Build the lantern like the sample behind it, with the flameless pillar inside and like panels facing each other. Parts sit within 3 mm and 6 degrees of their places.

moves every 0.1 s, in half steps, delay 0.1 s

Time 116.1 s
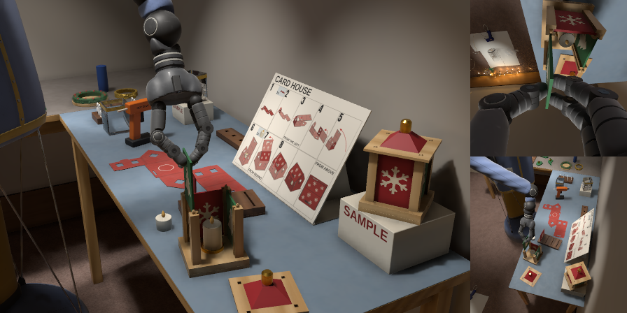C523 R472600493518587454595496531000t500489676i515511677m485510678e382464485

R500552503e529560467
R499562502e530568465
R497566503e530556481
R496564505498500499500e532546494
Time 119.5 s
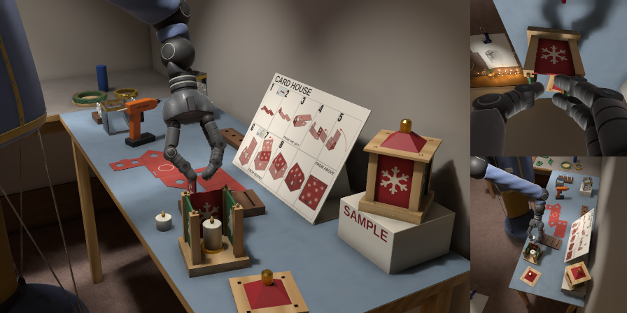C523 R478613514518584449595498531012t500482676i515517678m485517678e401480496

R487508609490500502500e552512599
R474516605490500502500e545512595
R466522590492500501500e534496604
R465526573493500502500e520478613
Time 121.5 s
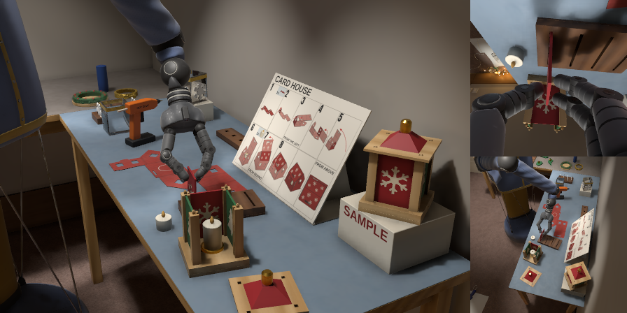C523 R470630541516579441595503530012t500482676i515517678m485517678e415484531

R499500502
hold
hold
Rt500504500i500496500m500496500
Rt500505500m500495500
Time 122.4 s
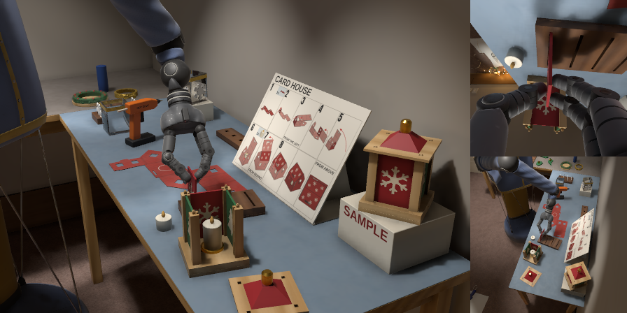C523 R470631541517579441595503530002t500487677i515512678m485511679e415483531

Rt500502499i500499500m500497499
Rt500507497i500496498m500494497
Rt500512494i500493496m500491496
Rt500512494i500492496m500490496
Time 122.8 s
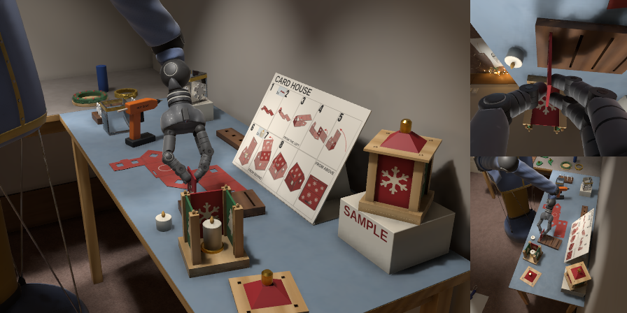C523 R470631541517579441595503531001t500487677i515511678m485511679e415483531

Rt500512495m500490496
R497492503i500492497
R499484502
R500470503
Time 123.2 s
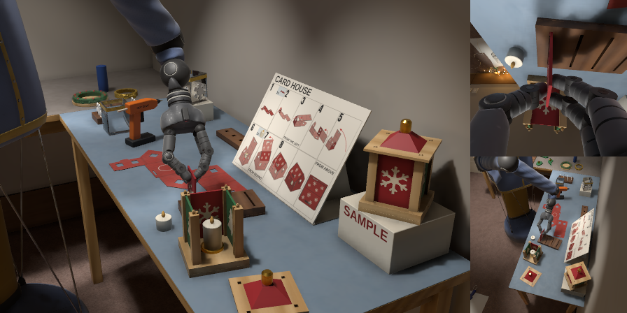C523 R470630541517579441595503531000t500489676i515510678m485510678e415483531

R502454501
R503430500500498500500e471456493
R504408495500494500500e460440488
R507386492500492500500e448428484
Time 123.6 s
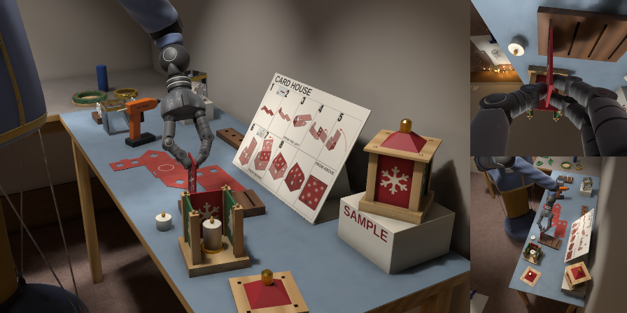C523 R471616541518579442594503533000t500489676i515510678m485510678e408473529

R509376489500490500500e442426478
R512378489500488500500e439430476
R512386484500484500500e437436472
R514406472500476500500e438446456
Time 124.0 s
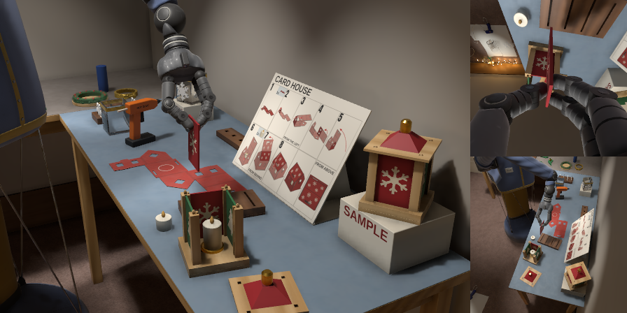C523 R473593538523579443592502540000t500489676i515510678m485510678e398460526

R513432461500466500500e438460435
R516460445500456497500e437476405
R517482435501450496500e434490381
R517494429503446497500e429504366
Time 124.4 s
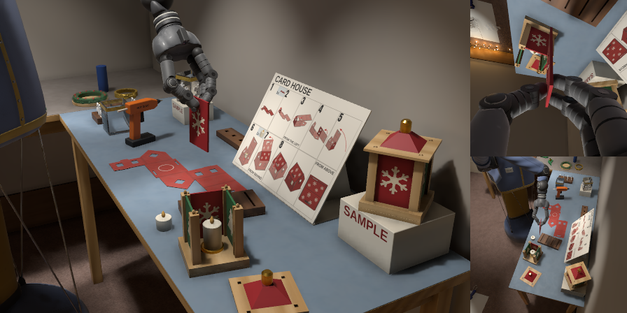C523 R478581527540579454574501567000t500489676i515510678m485510678e380450506

R517496429501444498500
R515496431501444498500e417520364
R513498434503446497500e414526371
R514498435503446497500e411542368
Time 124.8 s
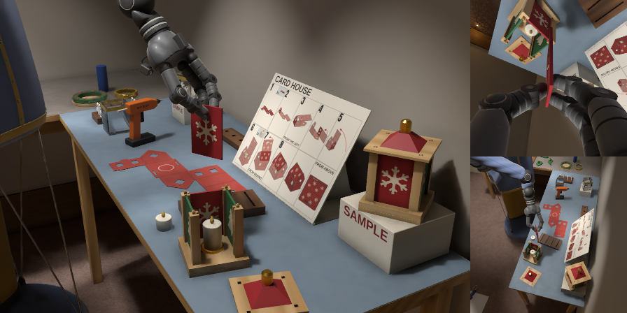C523 R481581514554579471547500588000t500489676i515510678m485510678e367451485

R513500434504446498500e413560368
R514502430504446498500e415568372
R515502425504444498500e423574385
R514512430503444500500e435592390
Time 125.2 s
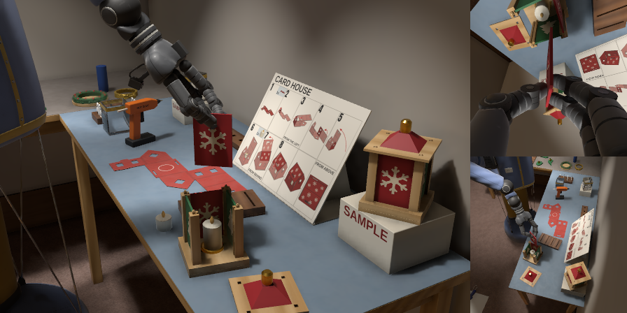C523 R485581500562579496509498600000t500489676i515510678m485510678e349461459

R507530434503448500500e449616391
R502546443504458498500e464626402
R499552456504468498500e475620419
R495546475501480498500e488598444
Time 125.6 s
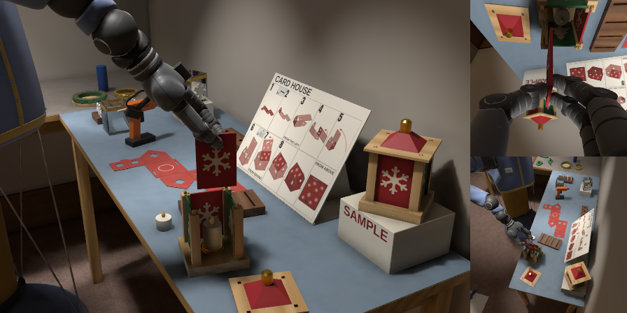C523 R486588486560578518475496597000t500489676i515510678m485510678e338481438

R497532492500490500500e495566466
R497514500e499538483
Re499518492
hold
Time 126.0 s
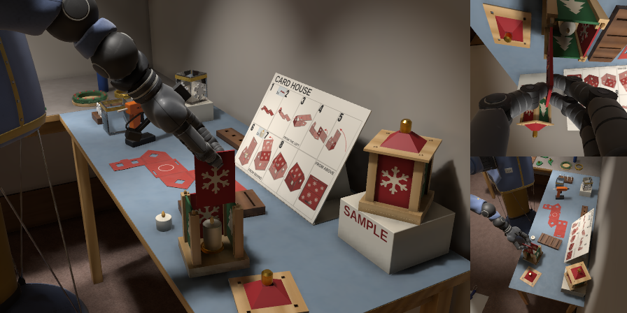C523 R486594484558578523468496595000t500489676i515510678m485510678e336495430

hold
hold
R500498503
hold
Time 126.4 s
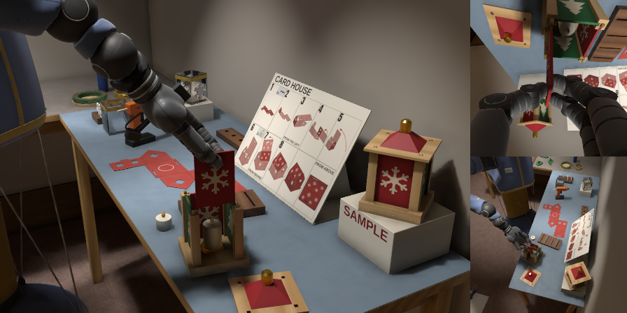C523 R486594484558578523469496595000t500489676i515510678m485510678e336496430

R500498506
hold
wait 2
R497498503
R497502503498500499500e501518493
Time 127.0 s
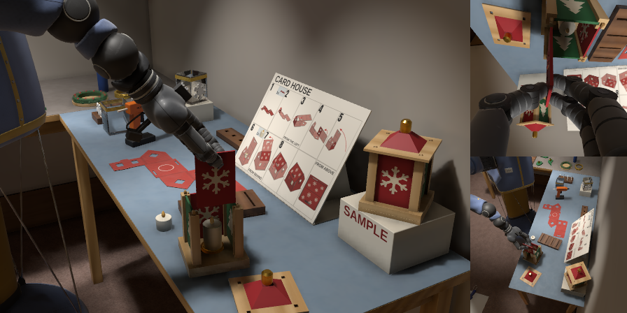C523 R486594484558578523469496595000t500489676i515510678m485510678e337496430

R499506504e501526490
R499506504498500499500e502530489
R497506503e501524490
R497506503e502518494
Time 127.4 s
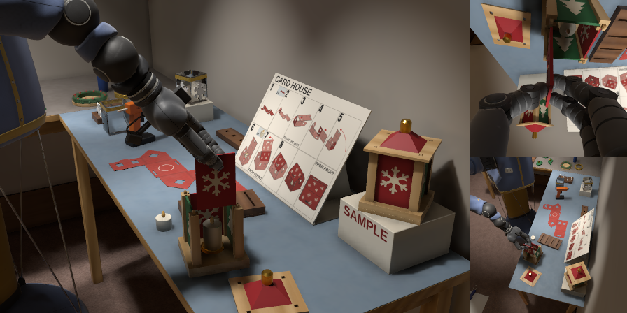C523 R486596484559578522469497595000t500489676i515510678m485510678e336500428

R499506504
R500506503
R499504502
hold
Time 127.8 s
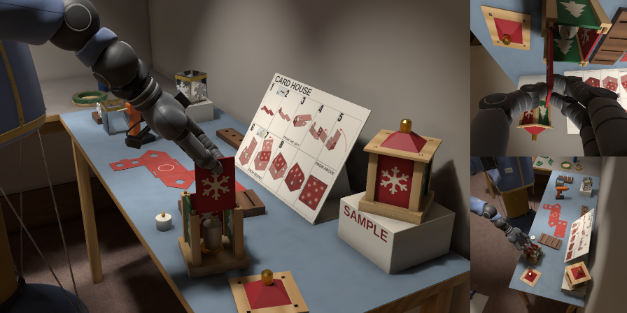C523 R486598484559578522469497595000t500489676i515510678m485510678e337501428

hold
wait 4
R497496503
hold
hold
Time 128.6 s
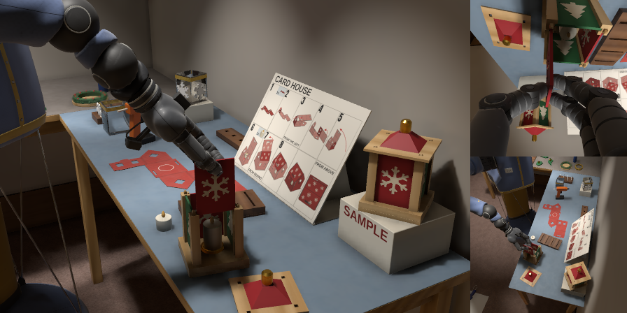C523 R485598484559578522469497595000t500489676i515510678m485510678e337502428

hold
R500506503
R500520503
R499538502
R499552502
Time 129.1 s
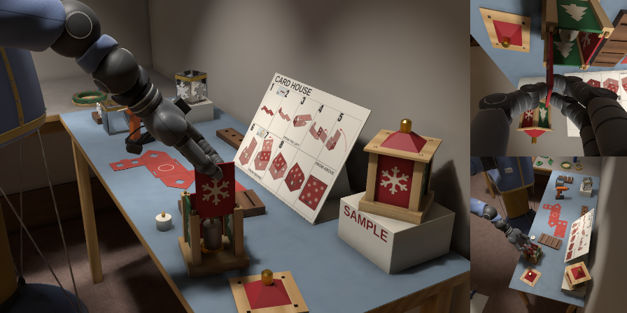C523 R486602484559578522469497595000t500489676i515510678m485510678e337503428

R499560502
R497564503e510558485
R497562503500502500500e512560486
R497560503
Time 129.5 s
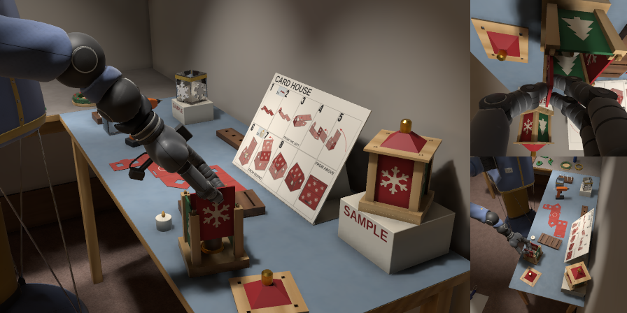C523 R485615484558578522469497595000t500489676i515510678m485510678e340511426

R500546503
R499532504
R497518503
R499506502
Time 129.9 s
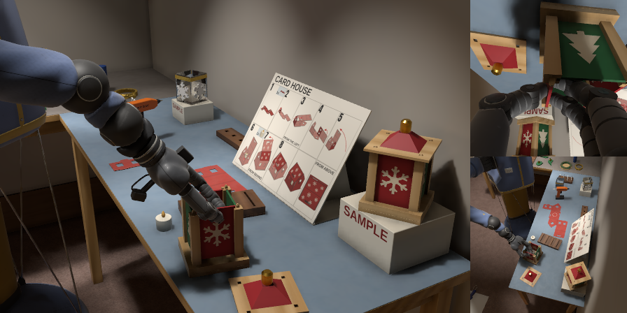C523 R485625484559578521469497595000t500489676i515510678m485510678e342519424

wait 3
Rt500506497i500495498m500495498
Rt500501500i500499500m500499500
Rt500498500i500502500m500502500
Rt500497500i500503500m500503500
Rt500496500i500504500m500504500
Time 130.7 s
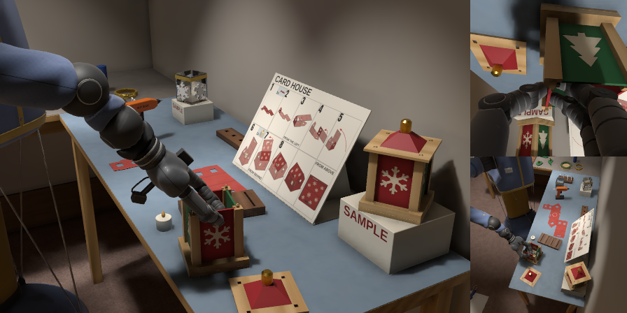C523 R486626484559578521469497595002t500487677i515512678m485512679e342519424

Rt500492500i500508500m500508500
Rt500486500i500515500m500515500
Ri500512500
hold
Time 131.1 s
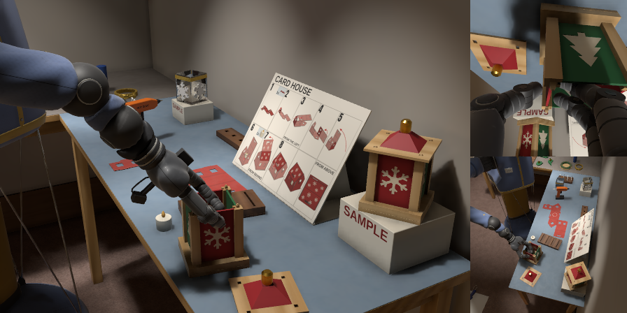C523 R486626484559578521469497595027t500474677i515524678m485524678e342519424

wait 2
Rt500499500i500501500
R497494503
R497490503
R499476502499500502500
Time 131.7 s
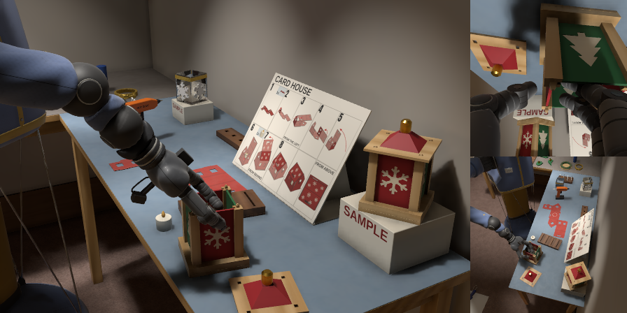C523 R485625484559578521469497595034t500471677i515527678m485528679e341519424

R503460500499502502500
R512444495498508506500e514464515
R527436487495516512500e536448529
R547436477494524519500e565440547
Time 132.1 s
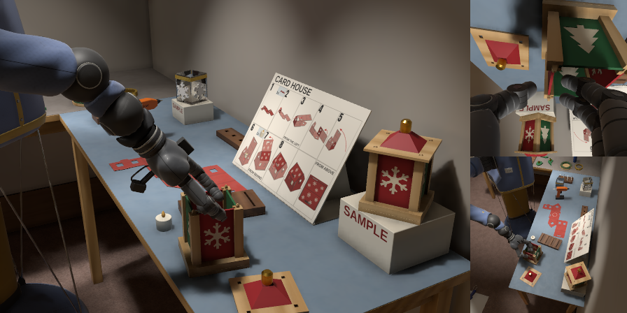C523 R487617483557580518473497596034t500471677i515528678m485528679e344511427

R564450463493534526500e593444563
R569472454495538530500e611458573
R565500450495538530500e614478576
R555530450496536529500
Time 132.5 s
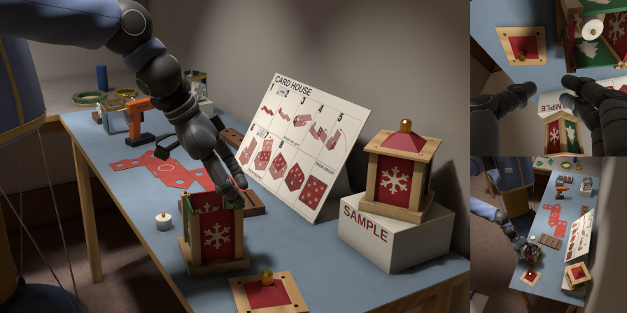C523 R500609474544590504497497600034t500471677i515528678m485528678e364502441

R542558452497532524500
R528578458498524517500
R519584466499518513500
R513570476499514510500e550548525
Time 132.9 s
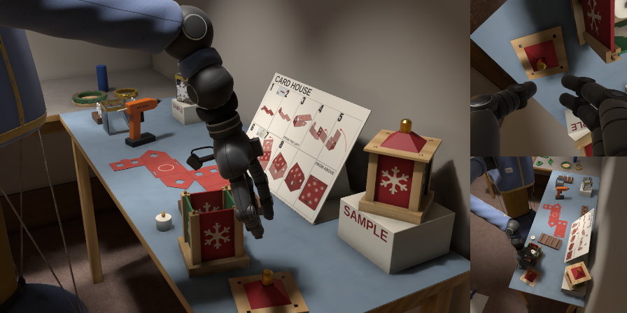C523 R507621464530595497516498599034t500471677i515528678m485528678e378507449

R509548487e535530520
R504522495499504502500e522522511
R498506499
hold
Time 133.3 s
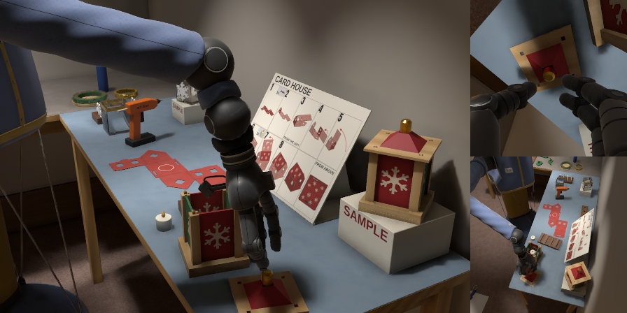C523 R510633460524597495523499597034t500471677i515528678m485528678e385514453

hold
hold
R500506503
R500514503
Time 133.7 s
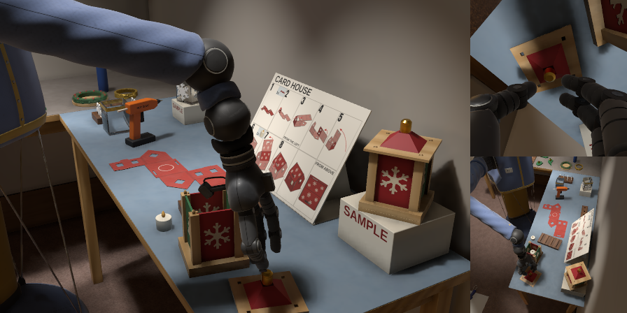C523 R510633460525597495523499597034t500471677i515528678m485528678e385514453

R499526502
R500532500
R502534501
R503530503500500500500
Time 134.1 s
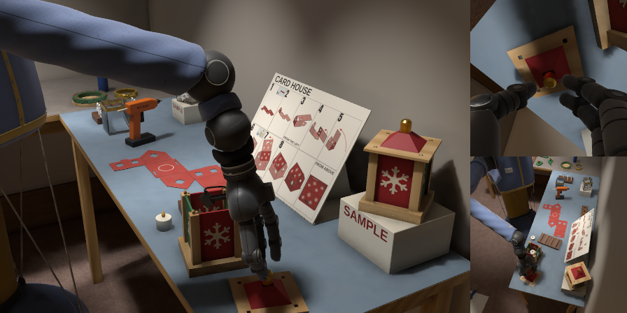C523 R510638460524597495523499597034t500471677i515528678m485528678e386517452

R500524503
R499514502
hold
hold
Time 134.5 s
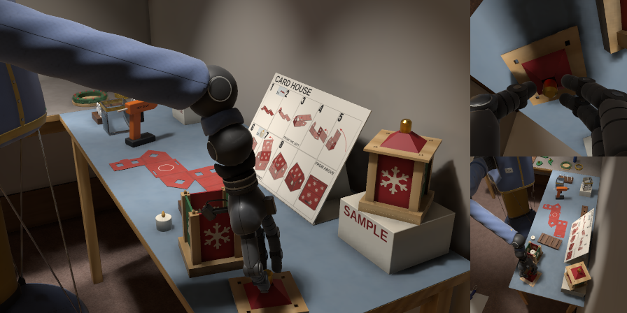C523 R510644460524597495523499597034t500471677i515528678m485528678e387521452

hold
R500498503t500506500i500495500m500494500
hold
Ri500495500m500494500
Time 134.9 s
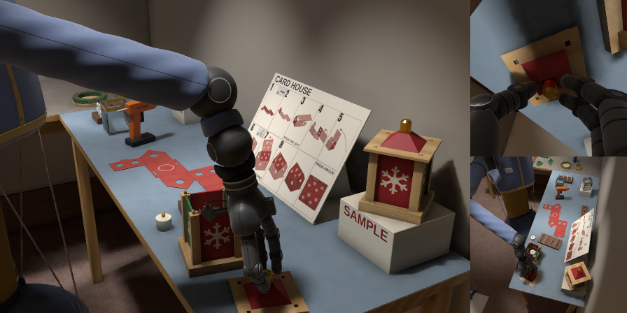C523 R511645460524597495523499597030t500473677i515526678m485526679e387521452

Rt500506500i500495500m500494500
Rt500505500i500495500m500494500
Rt500505500i500495500m500494500
Rt500506500i500495500m500494500
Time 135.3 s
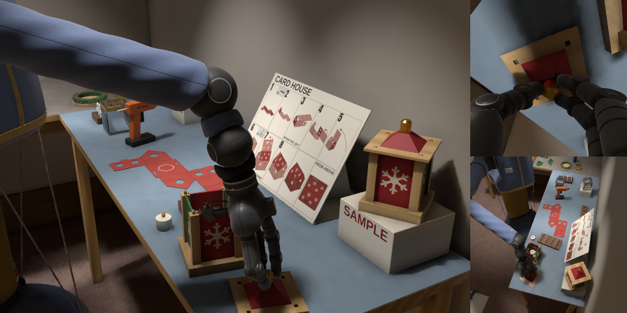C523 R511645460524597495523499597015t500480677i515519678m485518679e387521452

Rt500500499i500495500m500494500
Rt500499499i500495500m500499499
Rt500505498i500497499m500496498
Rt500513496i500495498m500493497
Rt500517494i500492496m500490496
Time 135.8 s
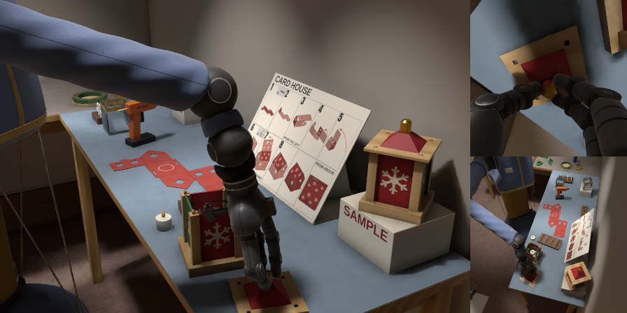C523 R511645460524597495523499597013t500480677i515515679m485515678e387521452

R497492503t500513496i500493497m500491497
R497486503t500511496i500492497
R495470503e502488504
R488446505e495470503
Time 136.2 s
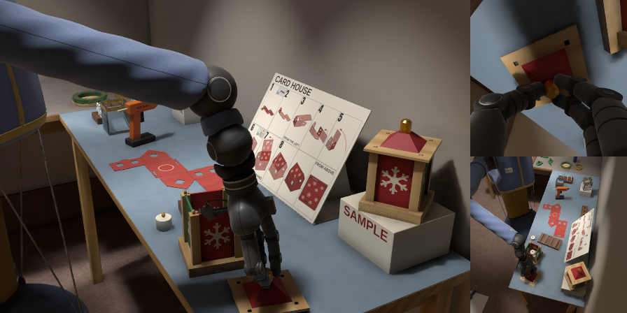C523 R510644460524597495523499597010t500484676i515517678m485515678e387521452

R481418510i500491496m500490496
R473396513502498501500t500513495i500490496m500489496
R468382512t500514494i500488495m500488495
R467376514t500515493m500487495e467436498
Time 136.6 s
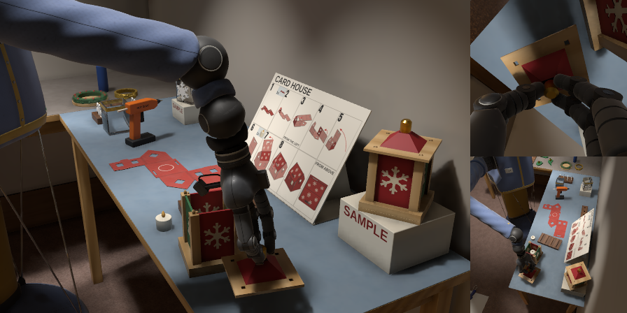C523 R507629461525597496522499597010t500484676i515516678m485515678e382511451

R460384521502498501500e464436498
R453398533503498503500t500515494e463444497
R445424550503498503500
R439450569503496503500
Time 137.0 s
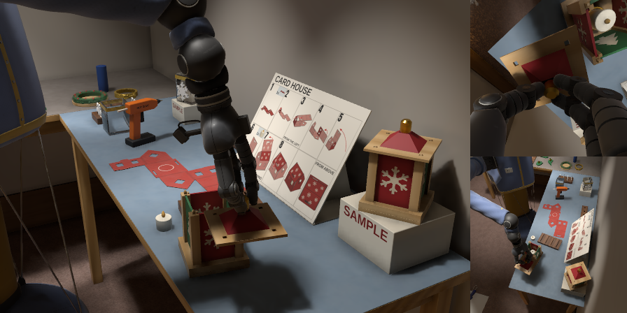C523 R498605465524597497521498598009t500484676i515516678m485515678e372497449

R442478587503494505500
R450502600503494505500e497496500
R465518597505496504500e509502505
R480524581
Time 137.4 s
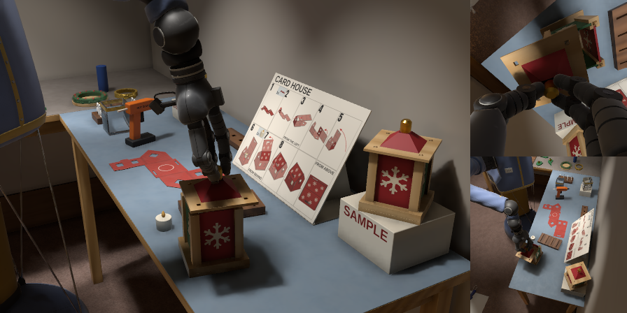C523 R486600482523597499518497598009t500484676i515516678m485515678e366492447

R489522555503498503500
R493518529
R497510513
R498502506
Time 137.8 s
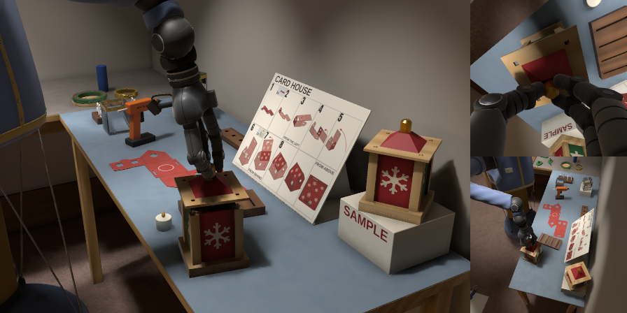C523 R483605494521598501517495598009t500484676i515516678m485515678e369494448

R499498504
hold
hold
R499500504
R499504504498500499500
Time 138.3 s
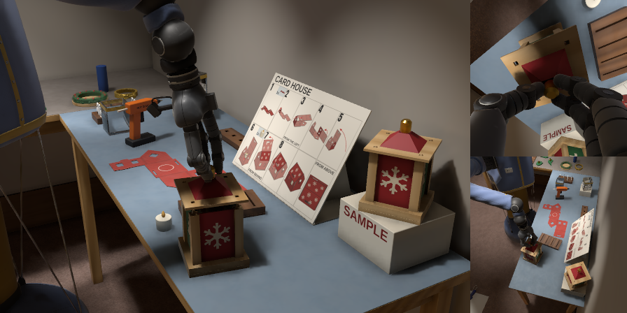C523 R483606495521598502517495598009t500484676i515516678m485515678e369494448

R500506503497500497500
R499506502494500498500
hold
R499498504
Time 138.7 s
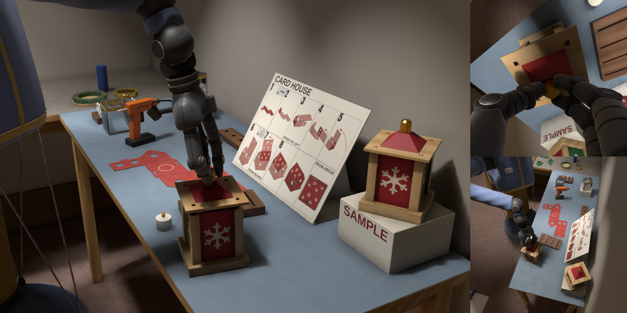C523 R483608495522597499517497599009t500484676i515516678m485515678e370495449

hold
hold
hold
R499500502
R499504502
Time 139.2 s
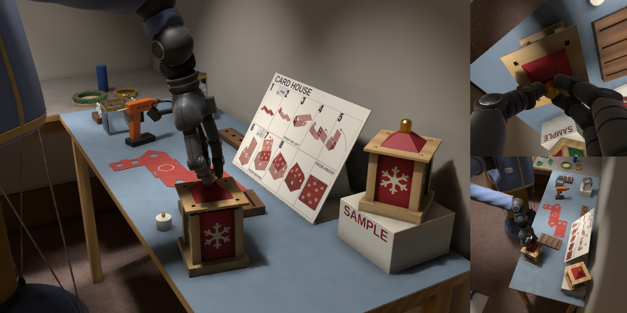C523 R483608495523597499517497599009t500484676i515516678m485515678e370495449

R499506502
R500504503
R499504504
R497504503
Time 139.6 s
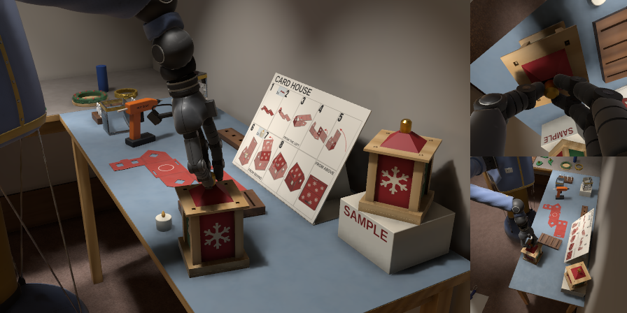C523 R483609495522597499517497599009t500484676i515516678m485515678e371496448

R497502503
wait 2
R500498503t500511496i500491497m500491497
Rt500504499i500497499m500497499
Rt500499500i500501500m500501500
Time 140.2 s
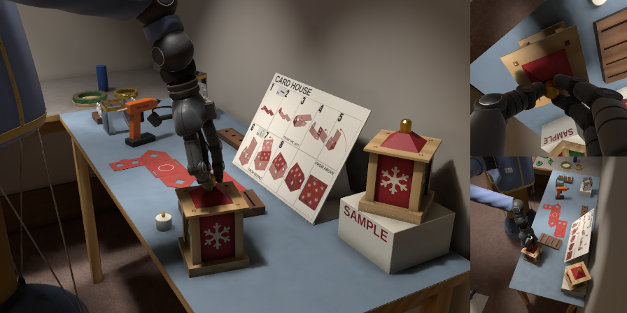C523 R483610495523597499517497599012t500483677i515517678m485516679e371496448

Rt500498500i500502500m500502500
Rt500497500i500503500m500503500
Rt500496500i500504500m500504500
Rt500487500i500513500m500514500
Rt500485500i500515500m500516500
Ri500511500
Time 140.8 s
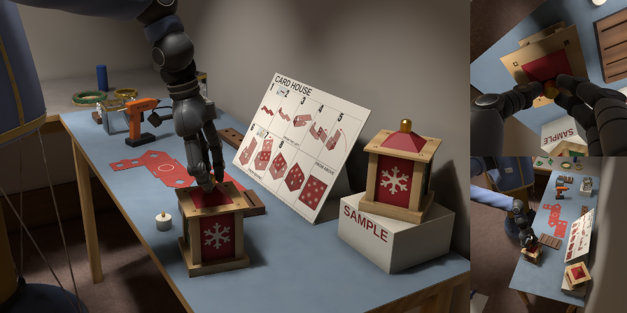C523 R483611495522597499517497599022t500477677i515522678m485521679e371496448

Rm500506500
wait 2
R499496502
R497492503
R497486503
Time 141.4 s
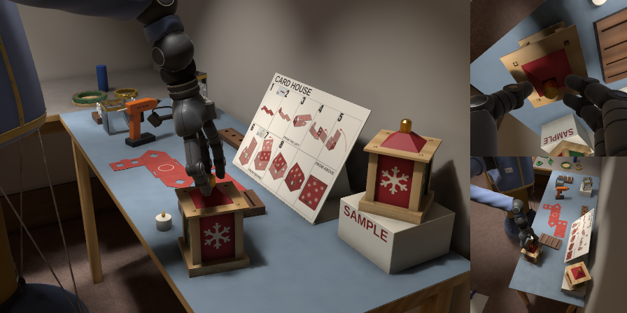C523 R483610494523597499517497599045t500465677i515533678m485533679e371496448

R497472503
R496460505500500497500e489482501
R486446509499500492500e471474493
R474434517499500486500
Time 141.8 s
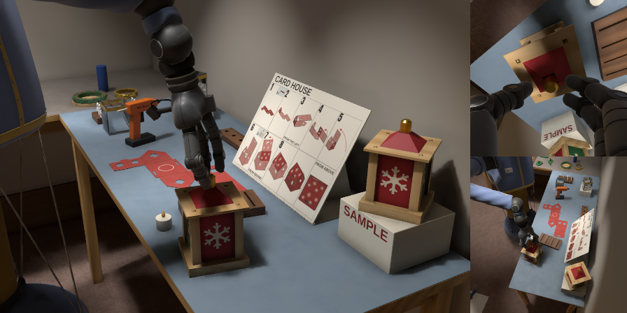C523 R483606495523597499517497599045t500465677i515533678m485533679e369494448

R458426527499500477500
R447426533499500470500
R443432535499500467500
R448444535499500470500e424494465
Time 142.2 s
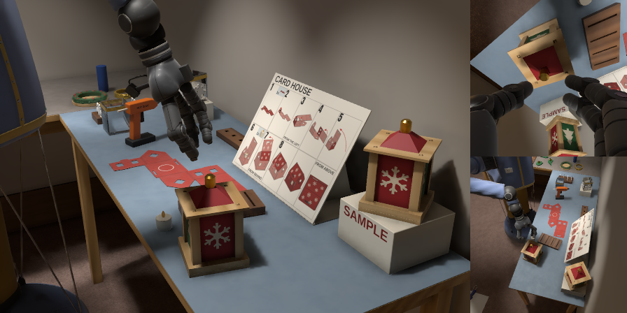C523 R474589500542591498516495599045t500465677i515533678m485533679e350488440

R463460527499500477500
R477474520499500486500
R491488511
hold
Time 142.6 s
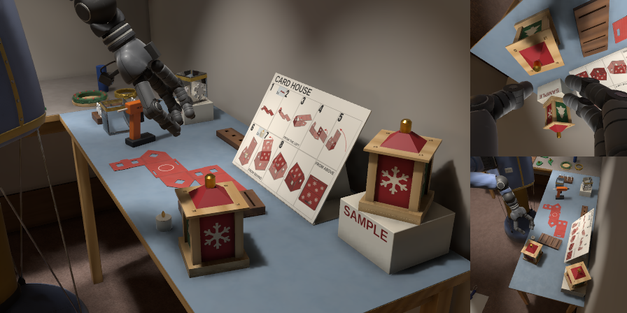C523 R467582505555584497516493599045t500465677i515533678m485533679e342487437

hold
R497496503
hold
hold
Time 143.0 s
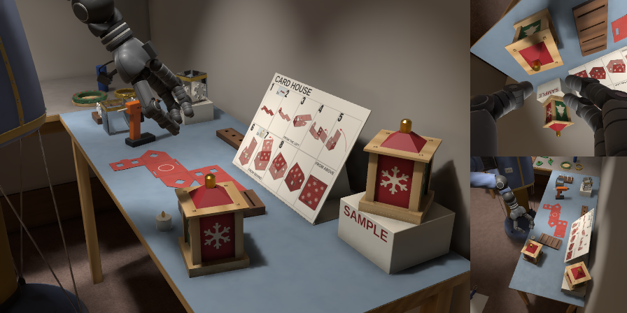C523 R467582505554584497516493599045t500465677i515533678m485533679e342487437

hold
hold
hold
hold
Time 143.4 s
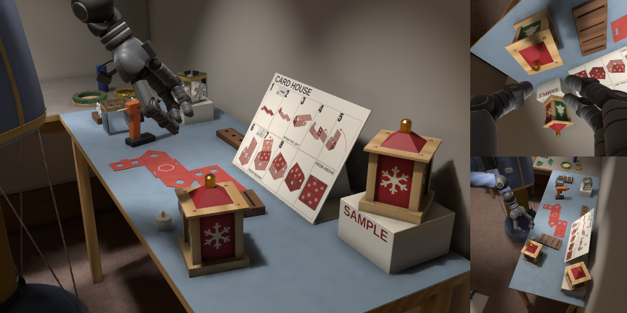C523 R467582505554584497516493599045t500465677i515533678m485533679e342487437

hold
hold
hold
hold
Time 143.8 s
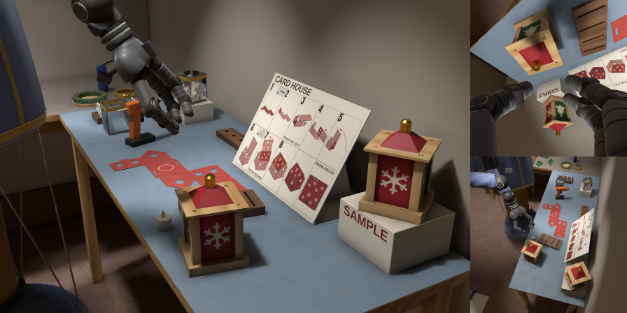C523 R467582505554584497516493599045t500465677i515533678m485533679e342487437

done
